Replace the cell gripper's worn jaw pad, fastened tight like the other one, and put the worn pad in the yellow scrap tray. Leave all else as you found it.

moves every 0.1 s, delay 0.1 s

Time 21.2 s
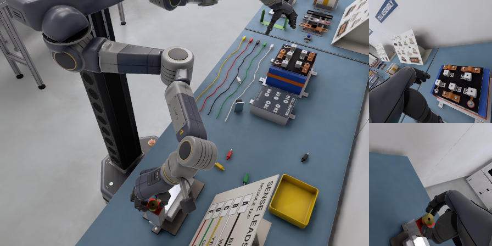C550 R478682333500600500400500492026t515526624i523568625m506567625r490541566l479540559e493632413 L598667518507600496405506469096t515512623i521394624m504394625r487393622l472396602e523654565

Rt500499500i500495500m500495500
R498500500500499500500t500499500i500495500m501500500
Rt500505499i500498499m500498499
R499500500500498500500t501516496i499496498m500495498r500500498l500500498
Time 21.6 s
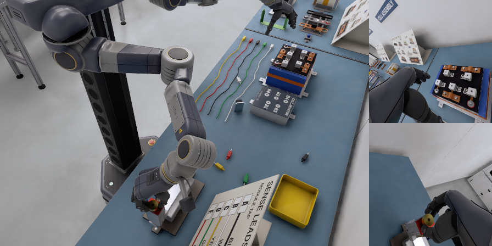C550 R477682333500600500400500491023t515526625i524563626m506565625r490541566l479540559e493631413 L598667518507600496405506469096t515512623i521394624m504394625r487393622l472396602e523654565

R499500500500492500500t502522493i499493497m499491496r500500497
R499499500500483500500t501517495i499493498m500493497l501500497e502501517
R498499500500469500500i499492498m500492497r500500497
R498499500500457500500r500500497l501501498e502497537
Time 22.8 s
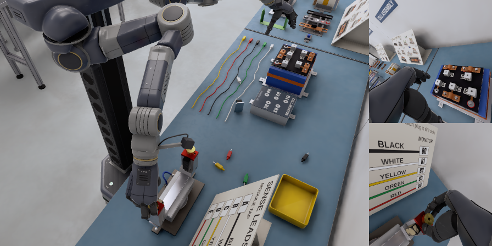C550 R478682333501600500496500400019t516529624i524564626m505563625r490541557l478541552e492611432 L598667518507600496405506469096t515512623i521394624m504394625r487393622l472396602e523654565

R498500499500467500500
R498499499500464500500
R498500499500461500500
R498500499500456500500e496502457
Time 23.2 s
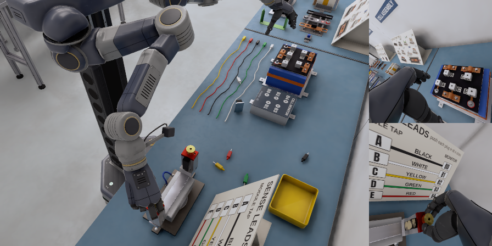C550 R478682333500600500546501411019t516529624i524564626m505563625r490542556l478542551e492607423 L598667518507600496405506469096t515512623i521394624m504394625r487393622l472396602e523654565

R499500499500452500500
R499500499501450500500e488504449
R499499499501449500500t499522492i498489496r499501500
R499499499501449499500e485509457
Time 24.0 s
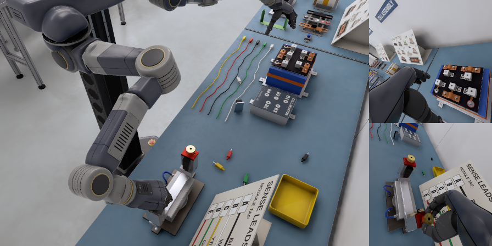C550 R478682333500600499592501540019t517529624i523564625m505563625r490543556l478542551e483613387 L598667518507600496405506469096t515512623i521394624m504394625r487393622l472396602e523654565

R499500500501449500500e482490479
R499499500500450500500t498521493m501491497e487497484
R499499500500451501500e493504489
R499499500500457501500e497505494
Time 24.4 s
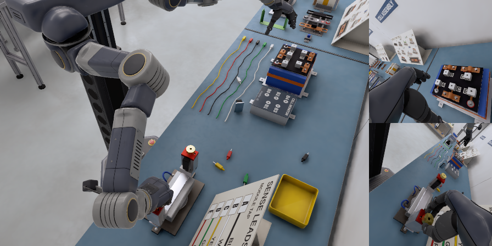C550 R478682333501600499539500592019t516530624i523564625m506564625r490543556l478542551e476609379 L597667518507600496405506469096t515512623i521394624m504394625r487393622l472396602e523654565

R499500500500467501500e499503497
R498500500500482501500
hold
hold
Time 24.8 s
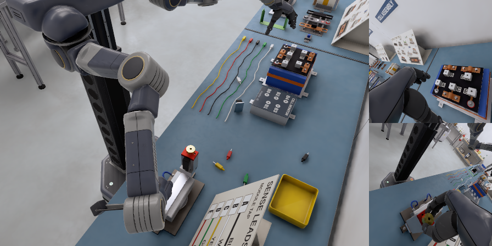C550 R478682333501600499500501600019t516530624i523564625m506564625r490543556l478542551e475610377 L598667518507600496405506469096t515512623i521394624m504394625r487393622l472396602e523654565

Rt499515496i499492498m500493497
Rt500504499i500498499m500498499
R499500500500501501500t500499500i500501500m500501500
R499500500500503501500t500498500i500502500m500502500
R498500500500512501500t500497500i499503500m500503500
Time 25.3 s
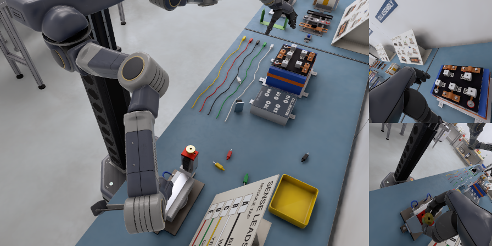C550 R478682333501600499502501600022t516528624i524566625m507566626r490543556l478542551e475610377 L598667518507600496405506469096t515512623i521394624m504394625r487393622l472396602e523654565

R498500501500524501500t500496500i499504500m500505500
R498499501500538500500t499496500i500504500r500498503l500499501e495486499
R498499501500548500500r500498506l501498505
R498499500500552500500r500499504l500498504e499480508
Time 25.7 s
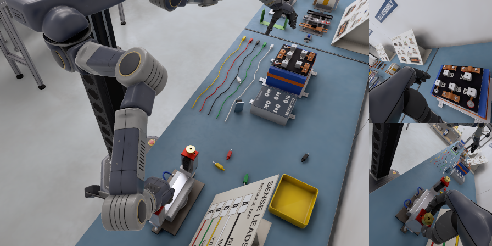C550 R478682333500600499545501589031t515524624i523570625m507571626r490541557l478541551e474607377 L598667518507600496405506469096t515512623i521394624m504394625r487393622l472396602e523654565

R498499500500553499500r500500503l501499506
R499500501500553499500i500499500r500500502e511488521
R499500501500553500500l501500504e519497528
R499499501500553500500r500500502
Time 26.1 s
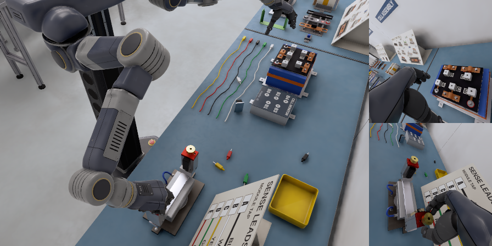C550 R478682333500600500596500527032t515523624i524571626m507571626r490541562l479539558e476599384 L597667518507600496405506469096t515512623i521394624m504394625r487393622l472396602e523654565

R499499501500553500500r500500502e522502540
R498500500500553500500r500500502
R498500500499552500500r500500502
R499499500499548500500
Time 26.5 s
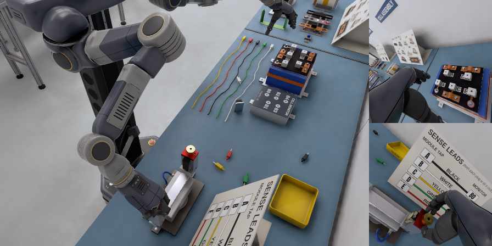C550 R477682333500600501585501447032t515523624i524570625m507571626r490541565l479539559e485599401 L598667518507600496405506469096t515512623i521394624m504394625r487393622l472396602e523654565

R499500501500543500500
R499500500500539501500e509511541
R500500500500534501500r500499501
R500501500500530501500
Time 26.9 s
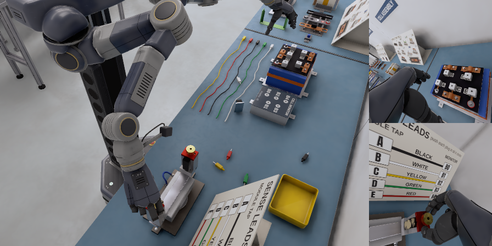C550 R477682333500600501535501406032t515523624i524570625m507571626r490541566l479539559e490601420 L598667518507600496405506469096t515512623i521394624m504394625r487393622l472396602e523654565

R500501500500529500500
R500500499500529500500e505523519
R500500499500529500500e508544520
R499500499500529500500e507556515
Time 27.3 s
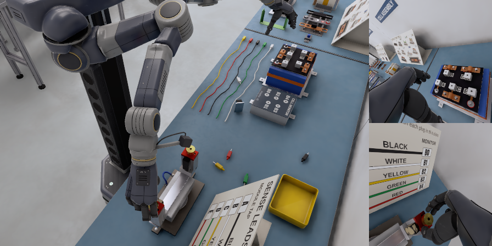C550 R478682333500600501491501400032t515523624i524570625m507571626r490540566l479539559e491607431 L598667518507600496405506469096t515512623i521394624m504394625r487393622l472396602e523654565

R499500500500531500500e503554508
R499500500500536500500
R498500500500541499500
R498501499500546499500
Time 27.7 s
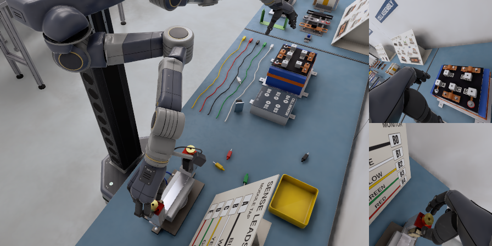C550 R478682333500600500443500418032t515523624i524570625m507571626r490540566l479539559e493629434 L598667518507600496405506469096t515512623i521394624m504394625r487393622l472396602e523654565

R498500499501550499500e501506460
R498500499501548499500
R499499499500541499500
R498500500500527500500e497495472
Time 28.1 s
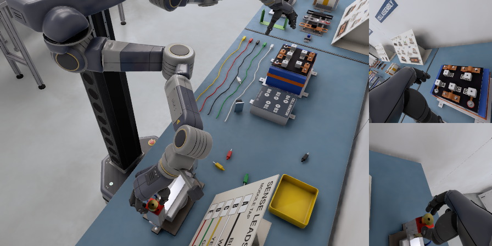C550 R478682333500600499403500476032t515523624i524570625m507571626r490540566l479539559e493634420 L598667518507600496405506469096t515512623i521394624m504394625r487393622l472396602e523654565

R498500500501512499500
hold
hold
Ri500499500m500498500
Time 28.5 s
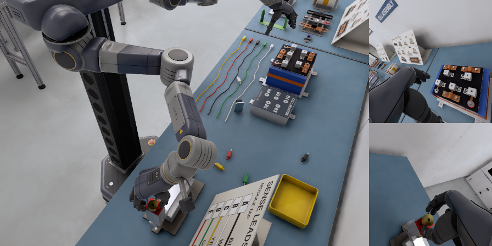C550 R477682333500600500400500493032t515523624i524570625m507571626r490540566l479539559e493632413 L598667518507600496405506469096t515512623i521394624m504394625r487393622l472396602e522654565

Rt500505500i500495500m500494500
R499500499500499499500i500495500
Ri500494500m500494500
R499499500500499500500t500501500i500494500m500494500
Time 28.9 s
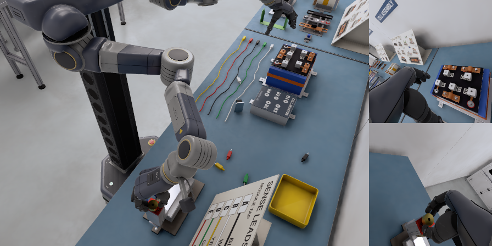C550 R478682333501600500400501492024t515527624i524566626m507566626r490540566l479539559e493632413 L598667518507600496405506469096t515512623i521394624m504394625r487393622l472396602e522654565

Rt500499500i500494500m500499499
R499500500500499500500t501508498i499496498m500495497r500500499
Rt501518495i499493497m499492496r500500497l500500497
R500500500500498500500t502524492i498490496m499489495
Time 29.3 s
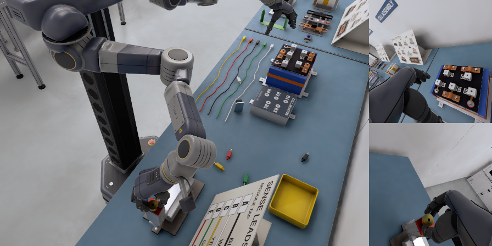C550 R478682333500600500400500491022t515527624i524563626m507564625r490540566l479539559e493632413 L598667518507600496405506469096t515512623i521394624m504394625r487393622l472396602e522654565

R499499500500492500500t501516496i499493498m499492497r500500497l501500497
R498499500500483500500t501514496m500492497r500500497l501501498
R499499500500469499500l501501498e503501528
R499499500500456499500r500500497l500500498
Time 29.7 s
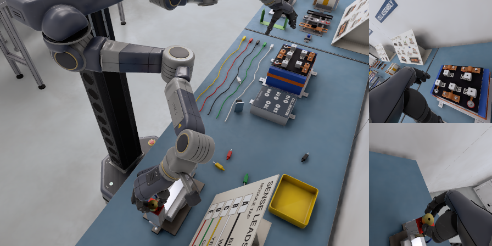C550 R478682333500600500404500472020t515529624i524563625m506564625r490540562l479540556e493633417 L598667518507600496405506469096t515512623i521394624m504394625r487393622l472396602e522654565

R499499500500451500500t501515495i498492497r500500497l500500498e500496538
R499500500499451500500t501518495i498490497m500491497l500500498e499486531
R499499500499456500500t501520493i498489496m500490496r500501497l500501498e500471520
R499499500499462500500t501521493m500489496l500501498
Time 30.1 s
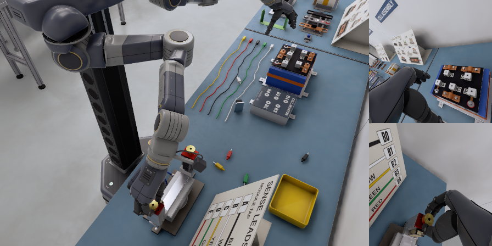C550 R478682333501600501448501415020t515529624i524563625m506564625r490540559l479540553e493630433 L598667518507600496405506469096t515512623i521394624m504394625r487393622l472396602e523654565

R498499499499465500500e498462497
R498499500499467500500r500501499l500501499
R498499500500468500500e499479488
R498500500500468500500e501496484
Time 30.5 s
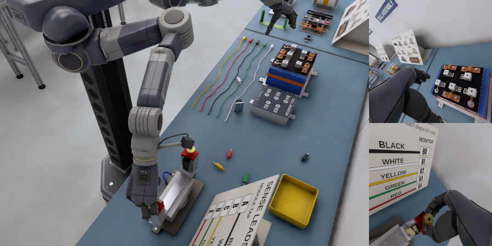C550 R478682333500600501498501400019t515529624i524563625m506564625r490541557l478542551e493614433 L598667518507600496405506469096t515512623i521394624m504394625r487393622l472396602e523654565

R498500500500465500500r500502499
R498499500500462500500
R498499499500459500500e498500461
R498500499500455500500
